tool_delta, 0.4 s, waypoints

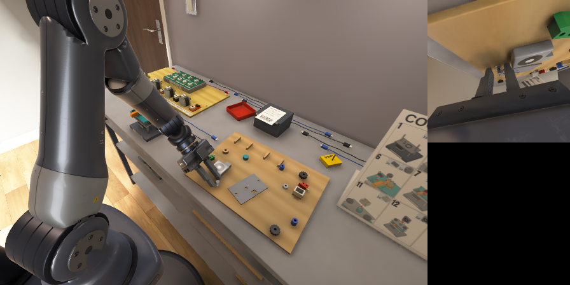R 1 497 378, 60 67 -44, 59 0 81, 23. Base. Camera 522, 0 67 74, 100 0 0

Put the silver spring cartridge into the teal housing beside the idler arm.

R500500500499500500477 B500500500
